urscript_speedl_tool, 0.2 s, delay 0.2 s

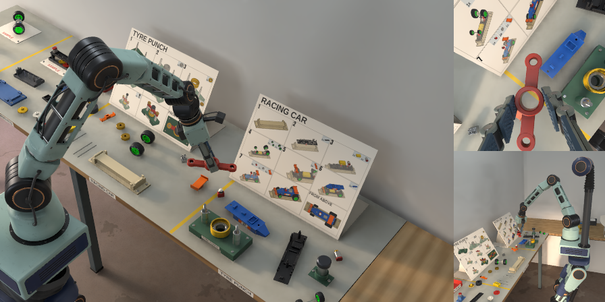R -24 1238 1333, 30 95 9, 21 3 -98, 43. Base. Camera 1414, 1 67 74, 100 -2 0

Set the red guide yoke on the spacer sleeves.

speedl(in_tool([0.023, 0.180, 0.011, -0.22, 0.04, 0.65]), a=5)
rq_move(195)
set_base([0.000, 0.000, 0.00])
